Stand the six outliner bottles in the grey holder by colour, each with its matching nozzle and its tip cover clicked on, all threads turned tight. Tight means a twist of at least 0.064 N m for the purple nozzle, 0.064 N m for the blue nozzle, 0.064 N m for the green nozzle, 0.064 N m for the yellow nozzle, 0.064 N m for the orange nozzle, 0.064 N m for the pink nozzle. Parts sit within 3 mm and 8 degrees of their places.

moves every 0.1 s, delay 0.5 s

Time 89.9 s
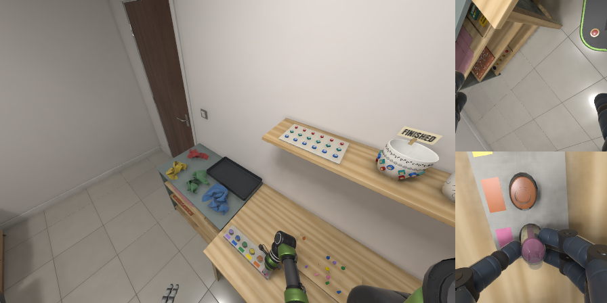C540 R554751306503600503572496569016t500484645i512516647m488517646e552662238 L444708262503588548495548412126t500575645i512426647m488426647e437628168

hold
R500501499
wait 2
Rt500505498i500495498m500495498
R500500499t500499500i500499500m500499500
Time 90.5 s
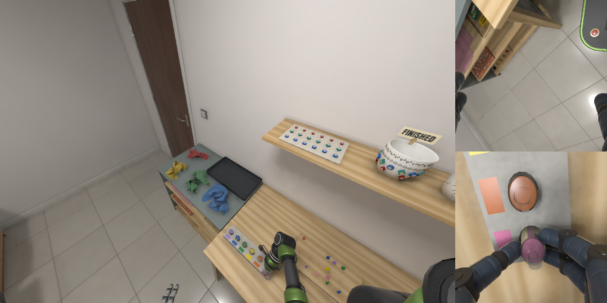C540 R554753306503600503573496569016t500484645i512516647m488517646e552662239 L444708262503588548495548412126t500575645i512426647m488426647e437628168

R500499499t500499500i500502500m500502500
R500497499t500498500i500503500m500503500
R500486499501501500500t500497500i500504500m500504500
R502473500502499499500t500496500
R510457500507488498500i500503500m500503500
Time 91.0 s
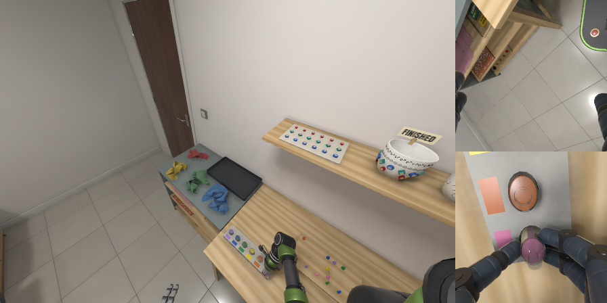C540 R554753306503600503573496569017t500483645i512517647m488517646e552662239 L444708262503588548495548412126t500575645i512426647m488426647e437628168

R521450500511476497500
R537462500512465495500t500498501i500502500
R551481501510458492500
R561498503503453491500
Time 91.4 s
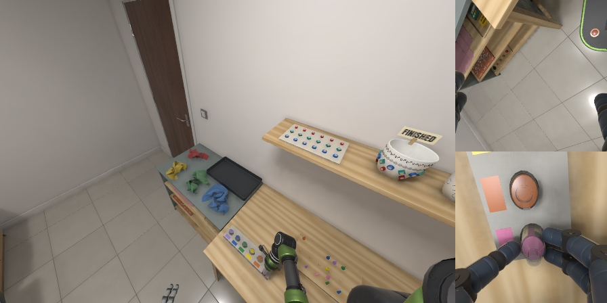C540 R554751306503600503573496568023t500480645i512520647m488520646e552662238 L444708262503588548495548412126t500575645i512426647m488426647e437628167

R564506504496450491500
R565508505491447493500
R565508505488446495500
R566508505488444498500
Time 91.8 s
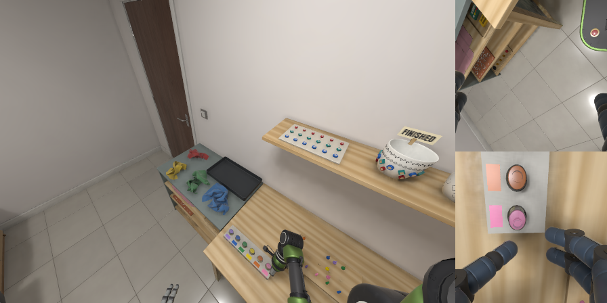C540 R561737306504599515553485583029t500477645i512523647m488522646e550662231 L444708262503588548495548412126t500575645i512426647m488426647e437628168

R566508505489442499500
R567508504492441499500
R568508504495439499500
R570508503498439498500
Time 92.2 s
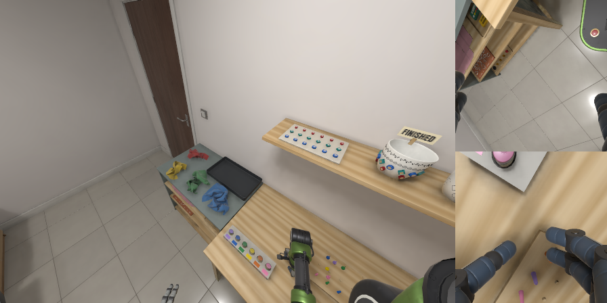C540 R583739308502599515494486599030t500476646i512523647m488523646e551662239 L444708262503588548495548412126t500575645i512426647m488426647e437628168

R572509504499438498500
R575509504500437498500
R578510505500437498500
R580510505501441497500
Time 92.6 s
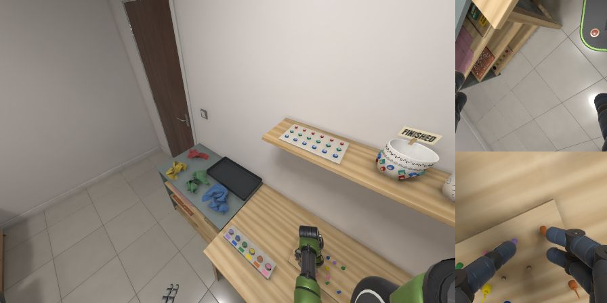C540 R604742309495600505437493577030t500476646i512523647m488523646e555662247 L444708262503588548495548412126t500575645i512426647m488426647e437628167

R579511505501447497500
R567510503501460496500
R552509502501473497500
R532506501501485497500
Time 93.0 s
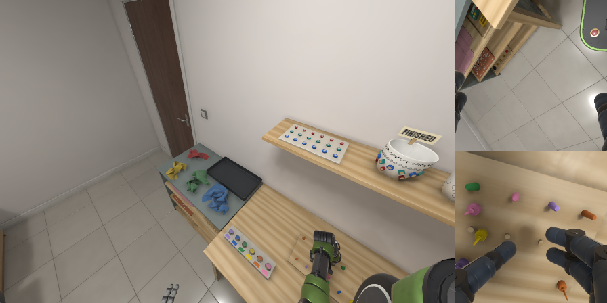C540 R623745310492600501405492529030t500476646i512523647m488523646e558662250 L444708262503588548495548412126t500575645i512426647m488426647e437628168

hold
hold
R501500499
hold
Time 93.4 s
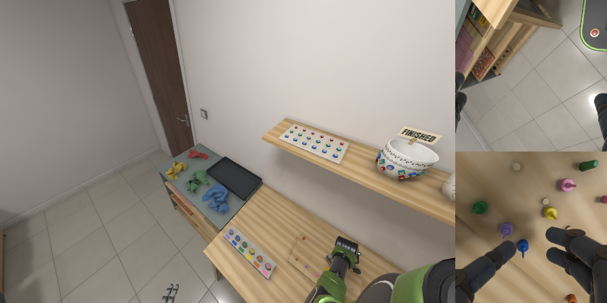C540 R646748312494600498403493475030t500476646i512523647m488523646e569660257 L444708262503588548495548412126t500575645i512426647m488426647e437628167

hold
R499507501t500505500i500495500m500496500
R499515501t500503499i500498499m500498500
R498521501500499500500t500507498i500494499m500495499
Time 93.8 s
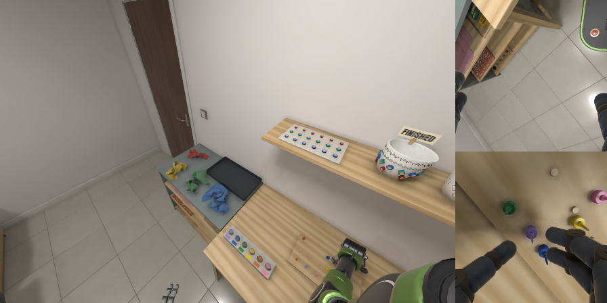C540 R652750312495600498406495466030t500476646i512523647m488523646e574658260 L444708262503588548495548412126t500575645i512426647m488426647e437628167

R498522501t500502500i500499500m500499500
R498519501t500505499i500496499m500496499
R499515500t500499501i500499501m500499501
R500512500t500503499i500497499m500497499
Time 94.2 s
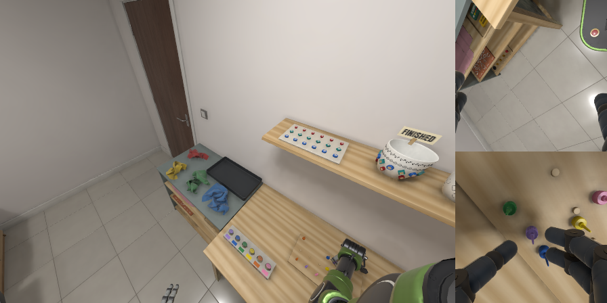C540 R652751312496600498406495466026t500478646i512521647m488521646e574658260 L444708262503588548495548412126t500575645i512426647m488426647e437628168

R499510499t500498501i500501501m500500501
R499507499
Rt500496502
Rt500495502m500501500
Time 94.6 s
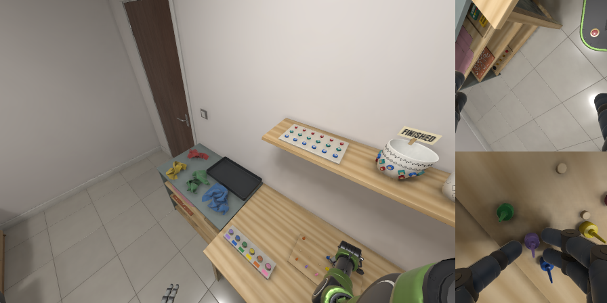C540 R651758312496600498406495465018t500483645i512518646m488518646e577657262 L444708262503588548495548412126t500575645i512426647m488426647e437628167

Rt500494502
Rt500493502
hold
Rt500499502i500497500m500497500
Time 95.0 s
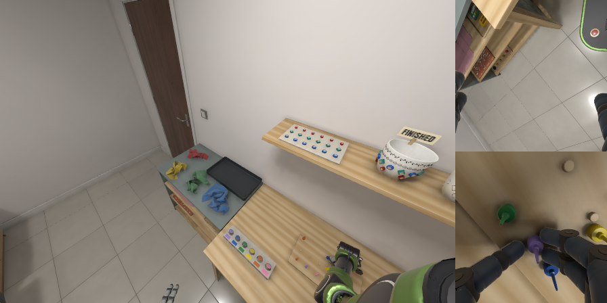C540 R652759313497600499406496465016t500485644i512517646m488517646e580656264 L444708262503588548495548412126t500575645i512426647m488426647e437628168

Rt500501502i500496500m500496500
hold
Rt500502501i500495500m500496500
Rt500503501i500495500m500496500
Rt500498501m500496500
Ri500498500m500501500
Rt500501499i500498499m500498499
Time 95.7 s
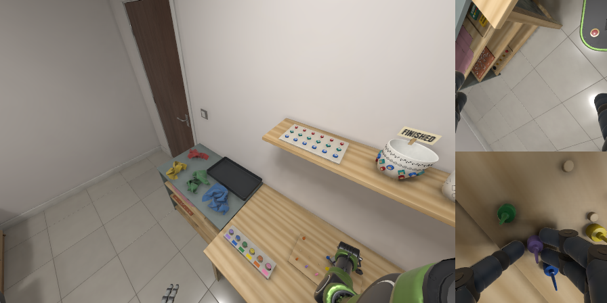C540 R653759313497600499406497465012t500486644i512515646m488515646e580656265 L444708262503588548495548413126t500575645i512426647m488426647e437628168

Rt500505498i500497498m500496498
Rt500507498i500495498m500495498
hold
hold
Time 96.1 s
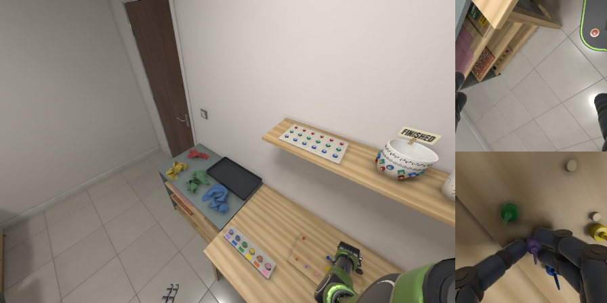C540 R653759313497600499406497465008t500487645i512511647m488512647e580656264 L444708262503588548495548413126t500575645i512426647m488426647e437628168

R496504498t500505499
R496498498
R496490498
R494474499499499502500
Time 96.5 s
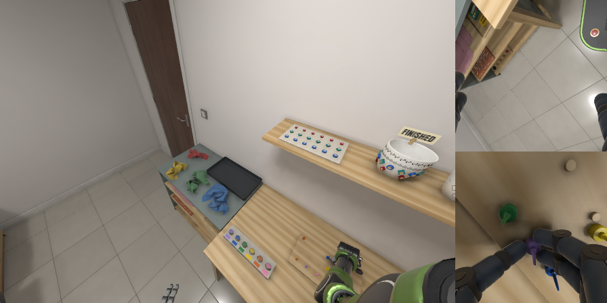C540 R653759313497600499406497465007t500487644i512510646m488511646e580656264 L444708262503588548495548412126t500575645i512426647m488426647e437628168

R489459503500496501500
R468455508500491501500
R445460513500486501500
R425472518500482501500
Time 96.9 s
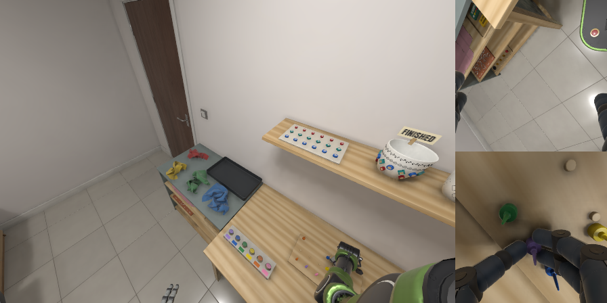C540 R652759313497600499406496465006t500488644i512510646m488511646e580656264 L444708262503588548495548412126t500575645i512426647m488426647e437628168

R414484521500479501500
R409493523500476501500
R408497524500475501500
R407498524500473501500
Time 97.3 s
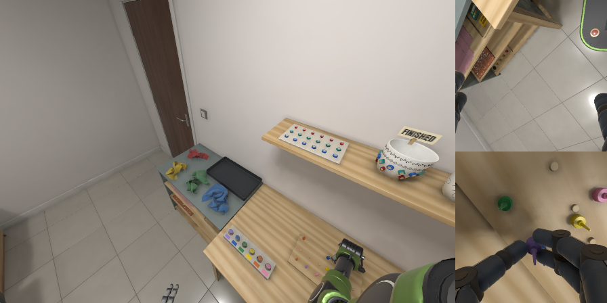C540 R649750313496600498408495462006t500488644i512510646m488512646e572659259 L444708262503588548495548412126t500575645i512426647m488426647e436628167

R407498523500472501500
R407498523500471501500
R406498523500471501500
R406498523500470501500
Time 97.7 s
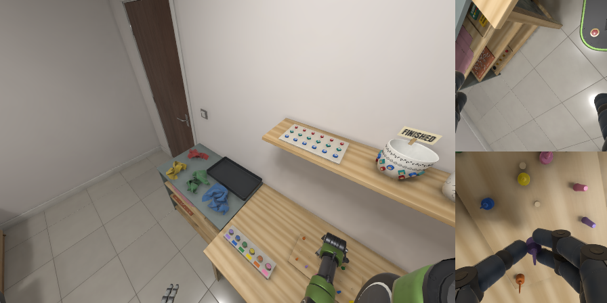C540 R625743320496600497417495444006t500488644i512510646m488512646e558662250 L444708262503588548495548412126t500575645i512426647m488426647e437628168

R406499524500470502500
R407499524500470502500
R407499524500471502500
R407498523500472501500
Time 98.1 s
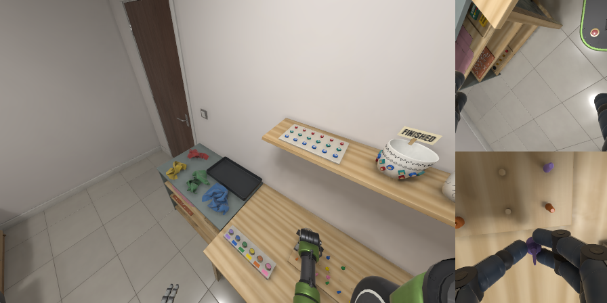C540 R596742328497600495438494422006t500488644i512510646m488512646e552662241 L444708262503588548495548412126t500575645i512426647m488426647e437628168

R406498523500473501500
R406498523500474501500
R407499523500476502500
R410499523500478502500
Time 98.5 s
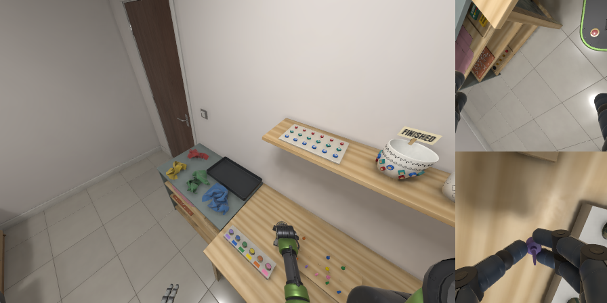C540 R567742335499600494465494406006t500488644i512510646m488512646e552662240 L444708262503588548495548412126t500575645i512426647m488426647e437628168

R416500521500481502500
R430501517500486501500
R447503512500491501500
R468502507
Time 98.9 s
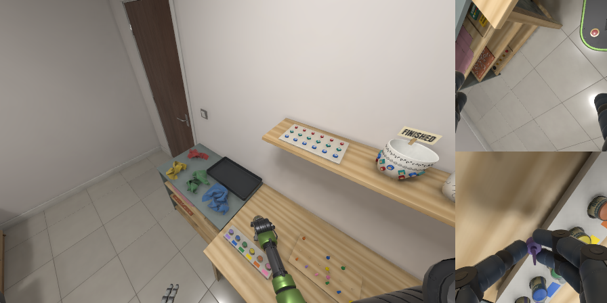C540 R535741344501600493498493400006t500488644i512510646m488512646e551662250 L444708262503588548495548412126t500575645i512426647m488426647e437628168

R484501503
R494500501501499501500
hold
hold
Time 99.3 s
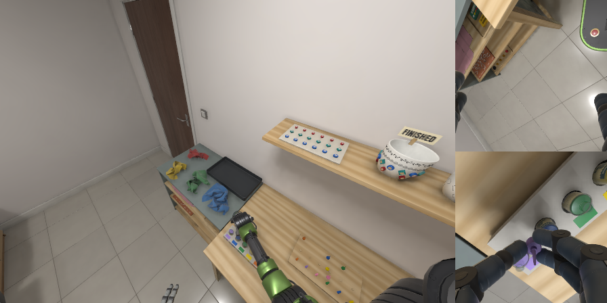C540 R512741350502600494516493402006t500488644i512510646m488512646e546661260 L444708262503588548495548412126t500575645i512426647m488426647e437628167

hold
R501502500502500501500
R502504501504500501500
R502505501504500501500
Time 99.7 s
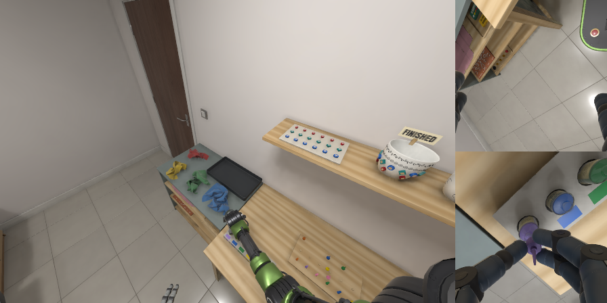C540 R504742352501600494520494402006t500488644i512510646m488512646e543660264 L444708262503588548495548412126t500575645i512426647m488426647e437628167

R501504500
R501504500
R500504500
R500504500
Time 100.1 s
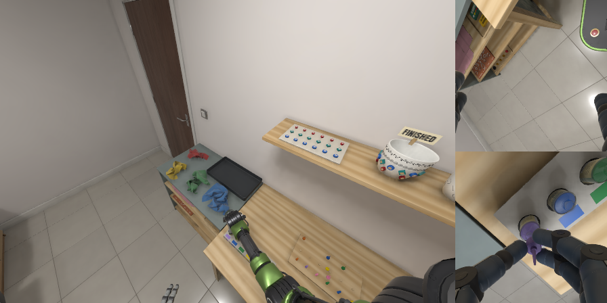C540 R504742352501600495520495402006t500488644i512510646m488512646e543660264 L444708262503588548495548412126t500575645i512426647m488426647e437628167

R500504499
R501503499
hold
hold
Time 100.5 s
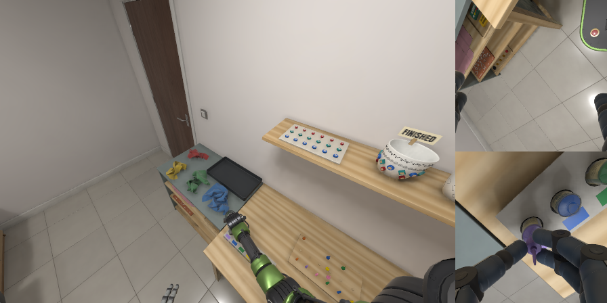C540 R505744353500600498520498402006t500488644i512510646m488512646e544660263 L444708262503588548495548412126t500575645i512426647m488426647e437628167

R501500499
R501498499
R501496499t500505498i500497499
R501495499
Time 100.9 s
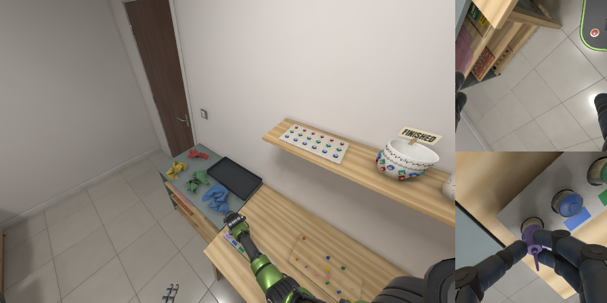C540 R504744353500600498520498402006t500488644i512510646m488512646e543660263 L444708262503588548495548412126t500575645i512426647m488426647e437628168

Ri500498500m500496499
hold
Rt500504499
Ri500496498m500495498
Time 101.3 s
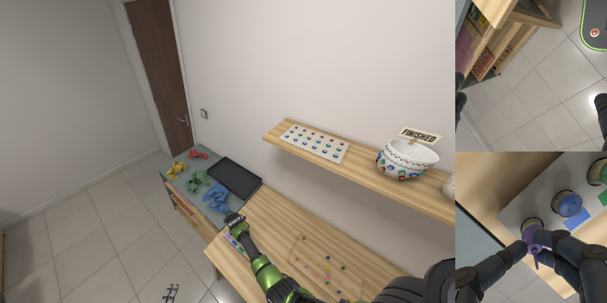C540 R505744353500600498520498402006t500488644i512510646m488512646e543660263 L444708262503588548495548412126t500575645i512426647m488426647e437628167

hold
hold
R500500501497500502500t500505498i500497499
R501500502494500504500
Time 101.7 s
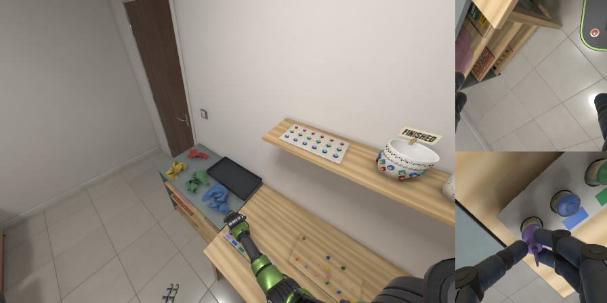C540 R505743353500600498520498402006t500489644i512511647m488512647e544660262 L444708262503588548495548412126t500575645i512426647m488426647e437628167

R501501502494500504500
hold
R500502500
R500503500
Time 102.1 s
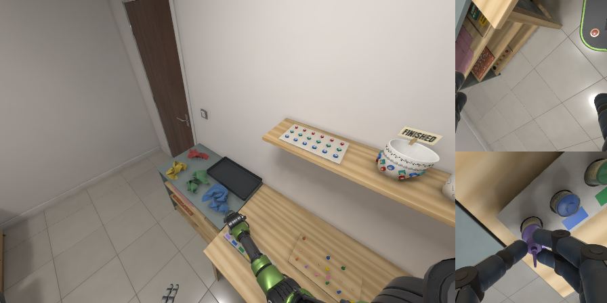C540 R505743352500600497520498402006t500488645i512510646m488512646e544660263 L444708262503588548495548412126t500575645i512426647m488426647e437628167

R500504499t500506498i500496499m500494499
R500504499
hold
hold
